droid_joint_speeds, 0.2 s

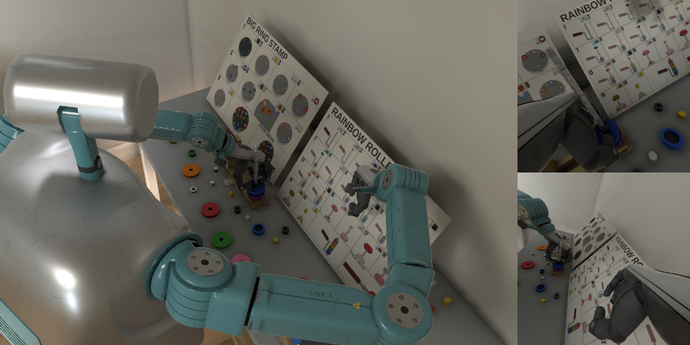R joints 81 60 -73 97 100 -57 1, 520 -230 1003, -18 26 -95, 82 57 0, 12, tips 17 28 106, 17 67 107, 6 43 74. L joints 59 32 -71 96 45 -51 49, 521 46 852, -11 -29 -95, -94 34 0, 12, tips 18 -28 107, 18 -65 108, 6 -44 68. Torso joints 310. Base. Camera -254 -628 1975, 53 45 -72, 66 -75 1

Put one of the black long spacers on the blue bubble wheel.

[0.00, 0.00, 0.00, 0.00, 0.00, 0.00, 0.00, 0.87, 0.000, 0.000, 0.000, 0.000, 0.000, 0.000, 0.000, 0.000, 0.000, 0.00, 0.00, 0.00, 0.00, 0.00, 0.00, 0.00, 0.82, 0.000, 0.000, 0.000, 0.000, 0.000, 0.000, 0.000, 0.005, 0.016, 0.000, 0.000, 0.000, 0.00]
